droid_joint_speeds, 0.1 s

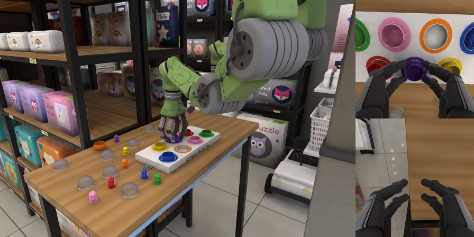R joints 28 -7 74 28 140 117 22, 482 -416 80, 0 0 -100, 0 100 0, 27, tips 18 -22 147, 18 21 147, -18 22 147, -18 -22 147. L joints -29 -17 57 60 43 -124 -17, 426 4 38, 0 0 -100, 0 100 0, 31, tips 18 24 146, 18 -24 146, -18 -25 146, -18 23 146. Torso joints 772. Base. Camera -105 649 403, 59 -74 -33, -79 -62 -2

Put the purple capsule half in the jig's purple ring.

[0.00, -0.01, 0.01, 0.00, 0.00, 0.00, 0.00, 0.78, 0.000, 0.000, 0.000, 0.000, 0.000, 0.000, 0.000, 0.000, 0.000, 0.000, 0.000, 0.000, 0.08, -0.07, 0.33, -0.02, 0.24, -0.39, 0.17, 0.64, 0.000, 0.009, 0.000, 0.000, -0.011, 0.000, 0.000, 0.000, 0.000, 0.000, 0.013, 0.000, 0.000, 0.000, 0.000, 0.00]
